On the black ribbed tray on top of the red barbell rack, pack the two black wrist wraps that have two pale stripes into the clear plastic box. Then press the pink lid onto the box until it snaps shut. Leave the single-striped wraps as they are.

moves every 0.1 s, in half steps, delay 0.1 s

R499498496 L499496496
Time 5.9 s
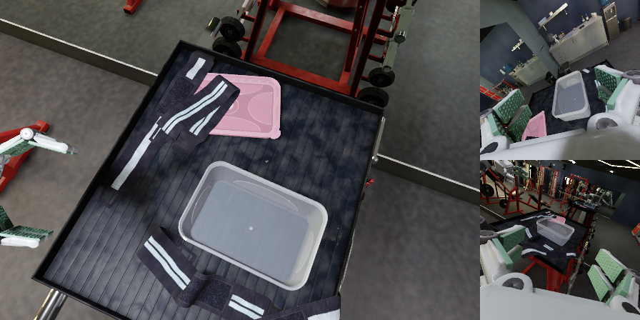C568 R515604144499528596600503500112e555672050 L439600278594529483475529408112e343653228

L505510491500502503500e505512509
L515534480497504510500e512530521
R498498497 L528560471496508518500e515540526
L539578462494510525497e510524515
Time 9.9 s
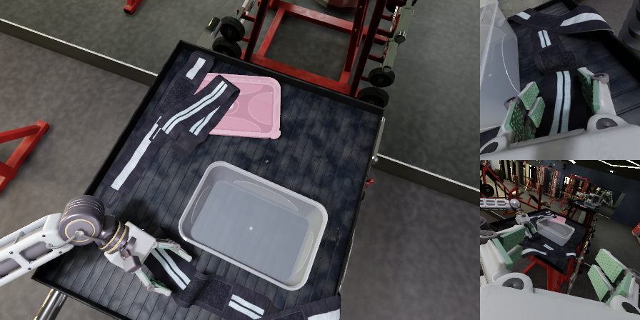C568 R515604144499528596600503500112e556671051 L464684256564567461449499414070e342654224

L498496497
L499496498
hold
hold
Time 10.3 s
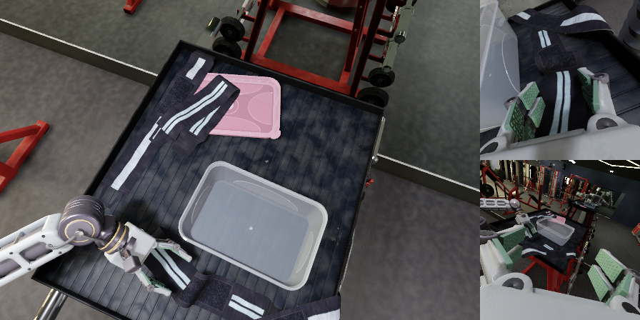C568 R515605144499528596600503500112e555671050 L464684256564567461449499414070e342655224

hold
hold
L499498496500500500490
L499498496500500500490
L498498497500500500490
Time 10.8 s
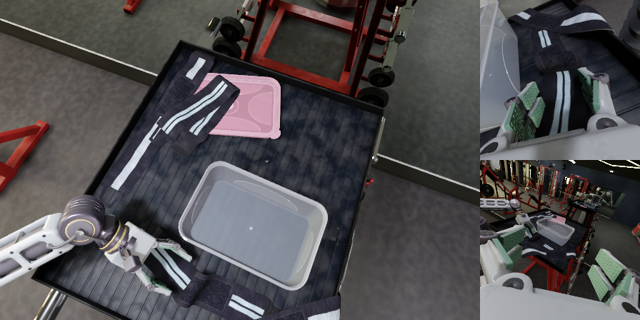C568 R515604144499528596600503500112e555671050 L464684256564567461449499414070e342655225

L498498497500500500490
L500500497500500500490
L500500497500500500490
L498498497500500500490
